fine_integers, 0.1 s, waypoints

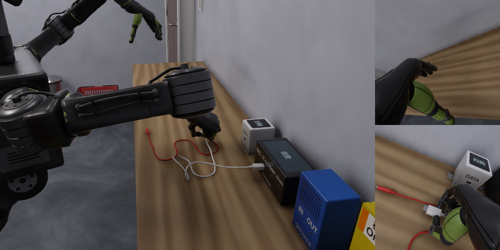R 541 -95 22, 10 30 -95, 91 -42 -4, 5, tips 18 32 106, 19 61 108, 6 43 67, -10 40 60, -21 40 54. L 516 271 287, 0 0 -100, -100 0 0, 96, tips 15 12 123, 21 -106 124, 4 -106 125, -13 -107 122, -28 -104 102. Base. Camera 11 -864 512, 47 77 -43, 85 -52 0
54070,-9500,2150,-24656,-15579,-3662,462,1778,3234,10615,1897,6074,10832,625,4319,6681,-990,4005,5972,-2139,3999,5408,51610,27061,28661,22192,-22191,-18,9600,1510,1201,12308,2108,-10565,12424,400,-10618,12530,-1251,-10691,12154,-2811,-10437,10222,0,0,0

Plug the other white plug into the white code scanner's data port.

53587,-10880,5060,-27169,-11751,-4217,0,2087,5424,9322,2291,3882,9422,627,4420,6344,-986,4174,5636,-2141,4106,5207,51615,27039,28712,22204,-22201,-11,9600,1510,1201,12308,2108,-10565,12424,400,-10618,12530,-1251,-10691,12154,-2811,-10437,10222,62,-10,5
